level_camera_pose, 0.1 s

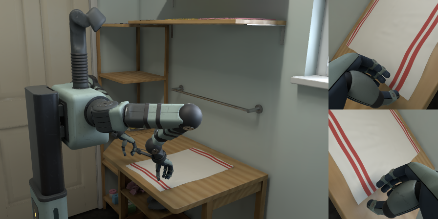R -3 657 1320, -10 100 0, 63 7 77, 25, tips 13 20 105, 18 58 105, 4 58 105, -11 59 102. L -179 654 1579, -3 99 -10, -95 -6 -32, 25, tips 12 -20 105, 18 -58 106, 3 -58 105, -10 -59 102. Base. Camera 726, 0 25 97, 100 -1 0
R499664580490600500563507577025t500500500i500500500m500500500r500500500 L455664645497599490405494468025t500500500i500500500m500500500r500500500 B500500500

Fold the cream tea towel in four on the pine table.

R498665582499600498558502581024t500501500i500501500m500499500 L456665643499600499403499474024t500499500
